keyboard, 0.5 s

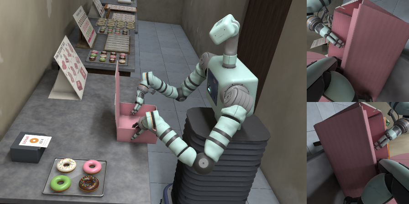R -11 840 1457, -49 87 -4, 7 0 -100, 37, tips 13 19 103, 18 67 106, 4 68 105. L 4 840 1209, -49 87 -2, 6 1 -100, 29, tips 13 -18 105, 18 -59 105, 3 -60 105. Base. Camera 1676, 6 47 88, 99 -13 0

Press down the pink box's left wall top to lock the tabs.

R> x8 thumb 0 1 0 index 0 -5 0 middle 0 -7 0 L> a1 x1 thumb 0 -1 0
